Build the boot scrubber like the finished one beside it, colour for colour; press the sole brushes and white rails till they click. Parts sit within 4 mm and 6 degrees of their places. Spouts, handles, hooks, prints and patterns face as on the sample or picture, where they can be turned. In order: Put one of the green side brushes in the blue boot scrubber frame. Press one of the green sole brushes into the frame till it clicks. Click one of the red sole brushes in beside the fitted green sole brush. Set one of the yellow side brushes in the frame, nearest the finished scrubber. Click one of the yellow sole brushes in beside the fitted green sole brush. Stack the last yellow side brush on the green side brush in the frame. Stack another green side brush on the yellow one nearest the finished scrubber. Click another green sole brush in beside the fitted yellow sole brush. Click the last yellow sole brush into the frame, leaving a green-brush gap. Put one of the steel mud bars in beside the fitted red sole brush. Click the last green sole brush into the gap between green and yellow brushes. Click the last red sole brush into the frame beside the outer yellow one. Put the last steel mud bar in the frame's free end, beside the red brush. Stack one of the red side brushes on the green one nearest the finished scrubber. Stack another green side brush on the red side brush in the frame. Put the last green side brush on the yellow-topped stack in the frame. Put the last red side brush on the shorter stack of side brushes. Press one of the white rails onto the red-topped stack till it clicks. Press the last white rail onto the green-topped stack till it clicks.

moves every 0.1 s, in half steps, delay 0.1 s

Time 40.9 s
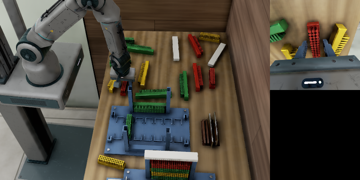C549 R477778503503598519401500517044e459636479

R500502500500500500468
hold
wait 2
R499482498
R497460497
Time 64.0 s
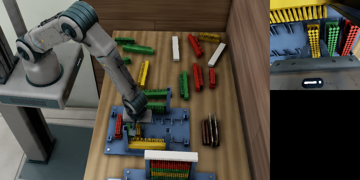C549 R491775440502598520400500509024e451643448

R501522502
R501532502
R499532503
hold
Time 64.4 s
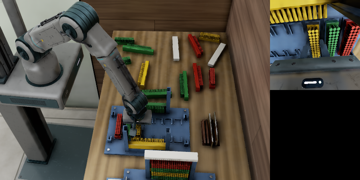C549 R491776440502598519400500509024e452644448

hold
R500518500
R500506500500498500510e493498494
R500504500500498500506
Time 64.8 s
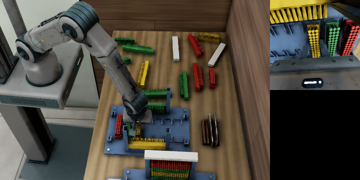C549 R491776440502598519400500509034e451643448

hold
hold
hold
hold
hold
